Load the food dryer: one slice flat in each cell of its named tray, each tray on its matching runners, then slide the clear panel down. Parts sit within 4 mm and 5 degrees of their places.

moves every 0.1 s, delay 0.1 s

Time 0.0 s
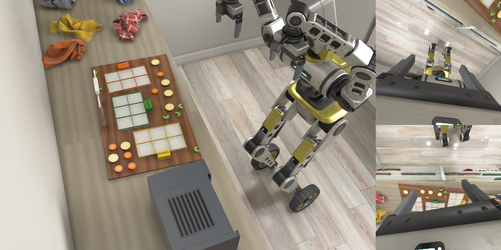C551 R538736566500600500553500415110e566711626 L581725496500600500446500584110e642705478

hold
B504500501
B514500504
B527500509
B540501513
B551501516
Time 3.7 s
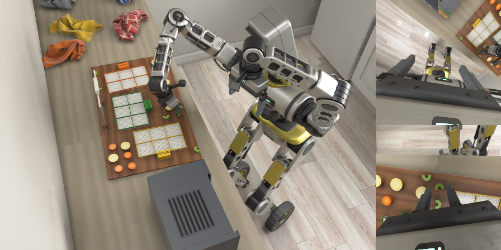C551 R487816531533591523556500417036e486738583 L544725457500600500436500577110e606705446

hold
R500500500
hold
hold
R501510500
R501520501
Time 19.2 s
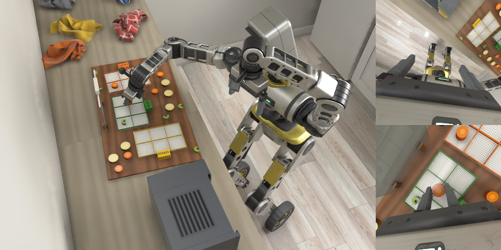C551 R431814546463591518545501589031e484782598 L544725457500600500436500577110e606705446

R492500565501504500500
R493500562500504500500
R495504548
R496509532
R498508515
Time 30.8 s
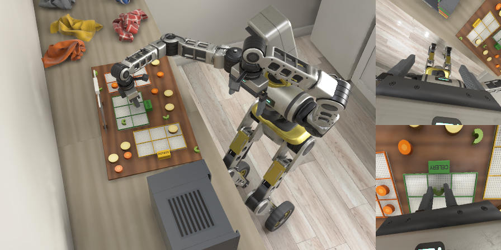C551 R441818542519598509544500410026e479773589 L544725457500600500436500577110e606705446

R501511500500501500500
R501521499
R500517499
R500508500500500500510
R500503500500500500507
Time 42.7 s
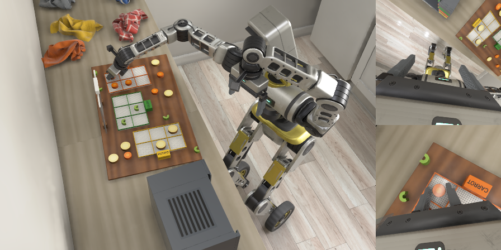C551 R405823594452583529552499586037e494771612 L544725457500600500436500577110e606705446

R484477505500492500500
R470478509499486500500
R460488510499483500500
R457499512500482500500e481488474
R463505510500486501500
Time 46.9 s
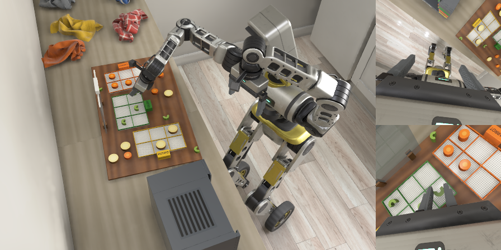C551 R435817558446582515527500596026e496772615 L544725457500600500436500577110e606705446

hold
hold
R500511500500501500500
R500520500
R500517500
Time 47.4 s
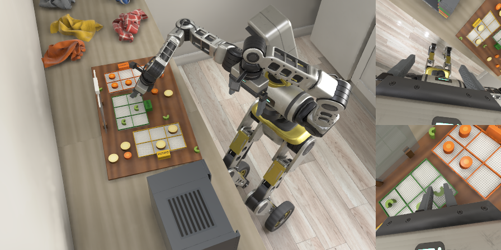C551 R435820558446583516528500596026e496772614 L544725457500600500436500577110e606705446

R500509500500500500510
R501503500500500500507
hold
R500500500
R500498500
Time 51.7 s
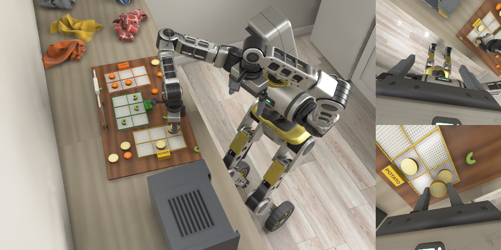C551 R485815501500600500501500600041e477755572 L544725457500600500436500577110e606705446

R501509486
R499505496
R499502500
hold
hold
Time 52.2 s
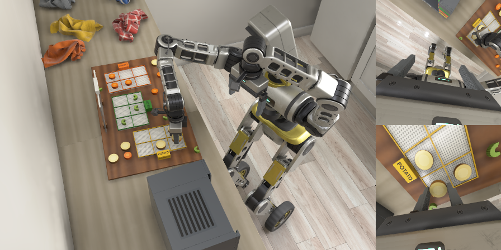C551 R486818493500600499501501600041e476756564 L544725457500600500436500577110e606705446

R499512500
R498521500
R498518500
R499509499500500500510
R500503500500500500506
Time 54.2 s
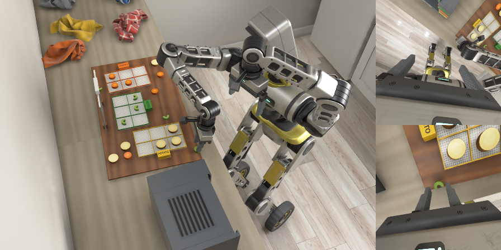C551 R507819483480598496480500598036e480749544 L544725457500600500436500577110e606705446

hold
R499510500
R498520500
R499518501
R500509500500499500496
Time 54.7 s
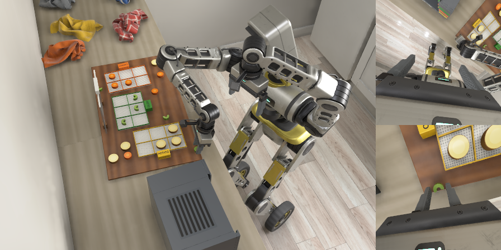C551 R507825483480598496480500598036e479752543 L544725457500600500436500577110e606705446

R500503500
R500501500
R500500500500500500496
R500500500
R500500500500500500496
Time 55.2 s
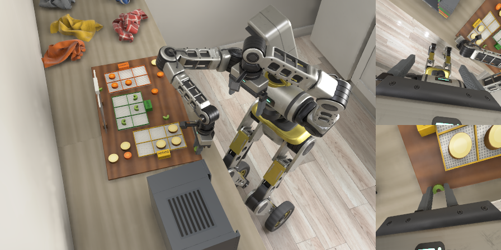C551 R507826483480598496480500598028e479753542 L544725457500600500436500577110e606705446

hold
hold
R500498500500500500496
R499487500
R496476503
R481474513500502500500
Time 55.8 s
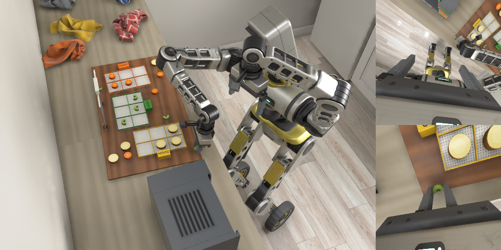C551 R507824483480598496479500598026e479752543 L544725457500600500436500577110e606705446

R463478524500503500500e495493545
R451488532500503500500e495501554
R447496535500503500500e497509555
R446500536500504501500e500512552
R445500537500504501500e504513547
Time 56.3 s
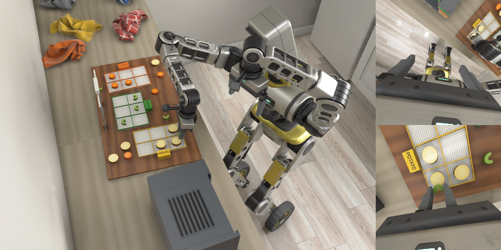C551 R487814496480598496484500599026e477751567 L544725457500600500436500577110e606705446

R445500537501504500500e506513542
R445500536500504500500e507513534
R445501536500503501500e508511530
R448502535500503501500e507510522
R460504526e505506514
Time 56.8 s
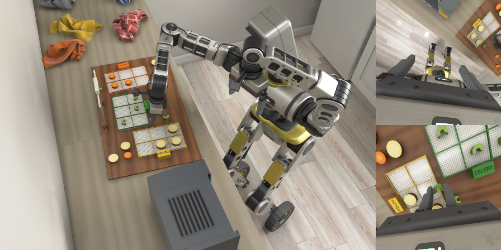C551 R457815516480598498491500600026e481758589 L544725457500600500436500577110e606705446

R474508517e502505506
R487508507
R496506502
R500502500
hold
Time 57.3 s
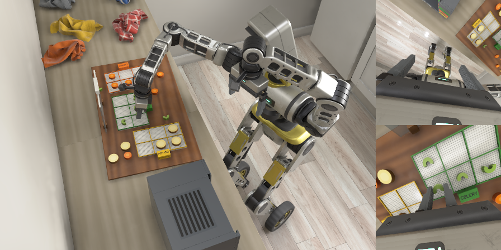C551 R444818525479598498493500600026e482761593 L544725457500600500436500577110e606705446

hold
R501511499500501500500
R501520499
R501517500500501500500
R500509500500501500510
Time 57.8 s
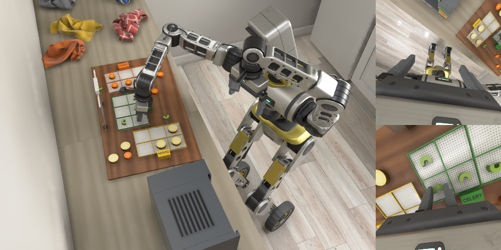C551 R444823525479598499494500600026e482762593 L544725457500600500436500577110e606705446

R500503500500500500507
hold
hold
R500498500
R500489500
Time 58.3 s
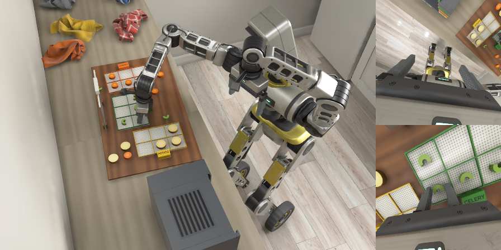C551 R444825525479598499494500600033e481763593 L544725457500600500436500577110e606705446

R499480496500502501517
R493476482500509503500
R487478466500517506500
R484488454501523508500e487482444
R482498448502526509500
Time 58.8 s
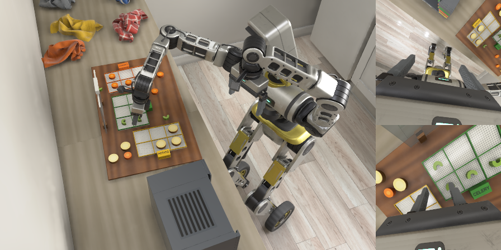C551 R440815515473596503512500599050e479759584 L544725457500600500436500577110e606705446

R481501447503526509500
R483503450503525509500
R488507462502517506500
R493510476501507503500
R496509490501502501500
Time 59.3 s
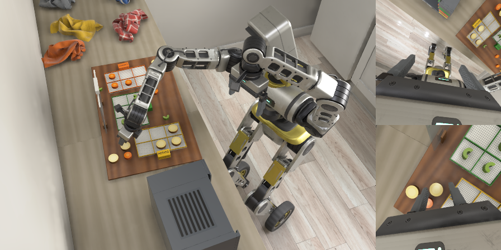C551 R432817490466592520550500586050e477757547 L544725456500600500436500577110e606705446

R498506498
R499503500
hold
hold
R500510501499500500500
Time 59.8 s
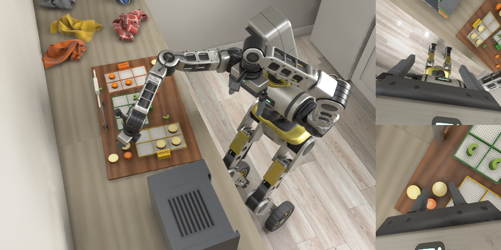C551 R431819488465591521551499586050e477759543 L544725457500600500436500577110e606705446

R500519501
R500518501
R500510500
hold
hold
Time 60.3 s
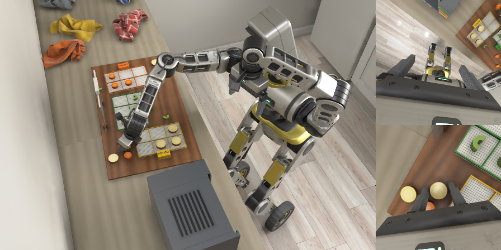C551 R431826489465591521551500586050e477762543 L544725457500600500436500577110e606705446

R500500499500500500488
hold
R500500500
hold
R500498500e501495500
R500491500
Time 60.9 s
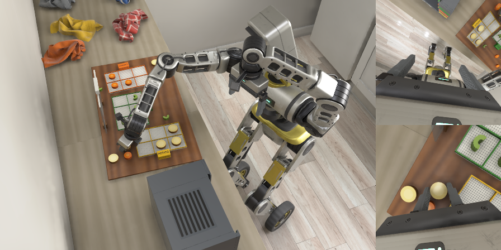C551 R431826489465591521551500586041e477762543 L544725457500600500436500577110e606705446

R502482501500499500500
R510475508500494500500
R520473516500489500500
R530483524500485500500
R535495527500484500500e499492546
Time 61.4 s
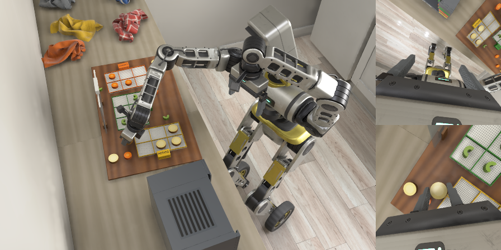C551 R436816492463591517543500590041e476755551 L544725457500600500436500577110e606705446

R528505522500489500500e501495534
R517509513501495499500e500502517
R508509506501498499500e500502506
R502507502e500501501
Re500500500
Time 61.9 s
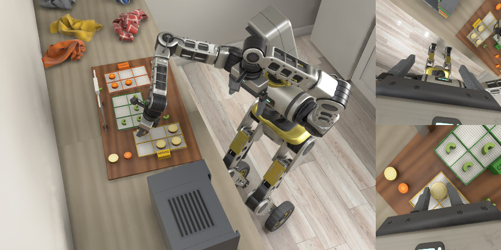C551 R448817501461591511527500596041e476754566 L544725457500600500436500577110e606705446

hold
hold
R500511500
R499520501
R499517501
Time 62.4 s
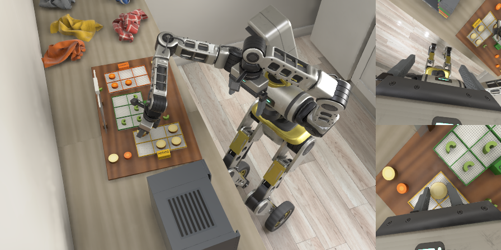C551 R448819501461591511527500596041e476755566 L544725457500600500436500577110e606705446

R500508500500500500510
R500503500500500500506
R500501500
hold
R500498500
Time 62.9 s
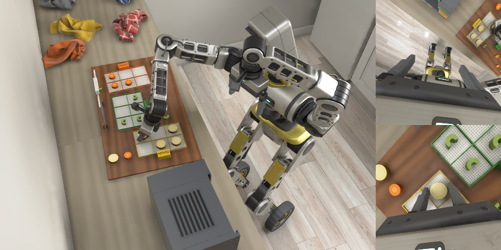C551 R448824502461591511527500596047e476757565 L544725457500600500436500577110e606705446

R500489500
R498480497500500500503
R487476486500496500500
R475478473500493500500
R466488463500490500500
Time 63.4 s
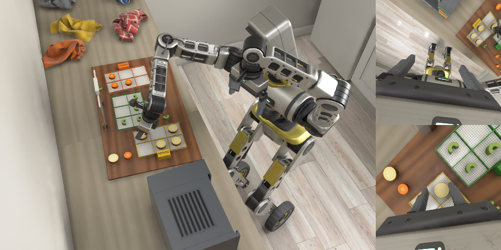C551 R445817499461591510525500597050e476754564 L544725457500600500436500577110e606705446

R461499458500488500500e502505459
R460503457500488501500e504510455
R462503460500489501500e507513453
R471507469499492501500
R482510480499496501500
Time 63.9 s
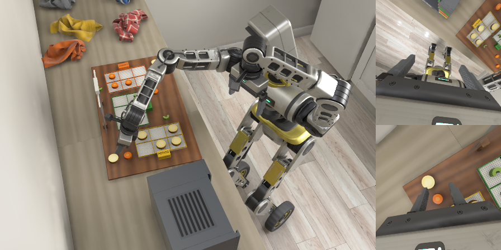C551 R425815478460592503505499600050e478758542 L544725457500600500436500577110e606705446

R491510491
R496507497
hold
hold
hold
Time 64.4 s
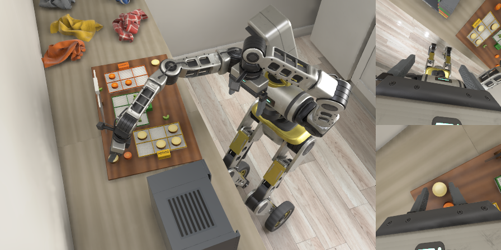C551 R420819473459591501502500600050e480762534 L544725457500600500436500577110e606705446

hold
R501511500
R501520500
R500518500
R500509500500500500488
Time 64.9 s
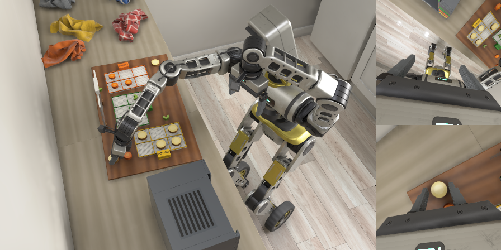C551 R420824472459591501501500600050e479765534 L544725457500600500436500577110e606705446

R500504500
hold
R500502500
R500499500
R501488500
R504475501
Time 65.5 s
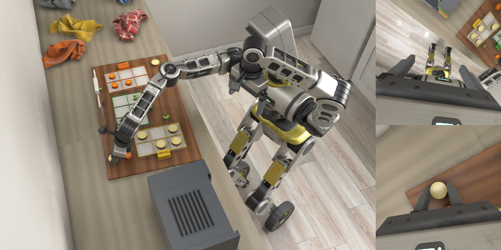C551 R420825472459591501501500600041e479766534 L544725457500600500436500577110e606705446

R519474507e496479520
R535481514e494475532
R546488519
R555494522500500499500
R553501521
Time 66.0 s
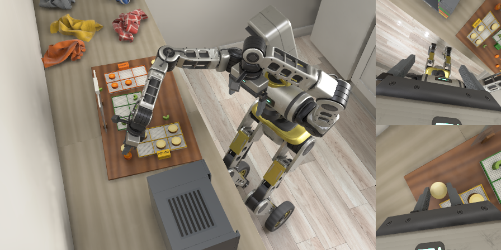C551 R437814479459591500501500600041e477756546 L544725457500600500436500577110e606705446

R541507516
R525510510
R511508504
R503505501
R500503500
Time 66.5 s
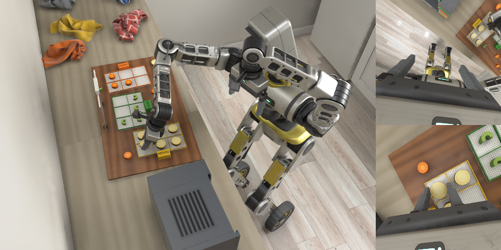C551 R452817485459591500501500600041e476754556 L544725457500600500436500577110e606705446

hold
hold
hold
R500510500
R499520501e499505498
R499517501
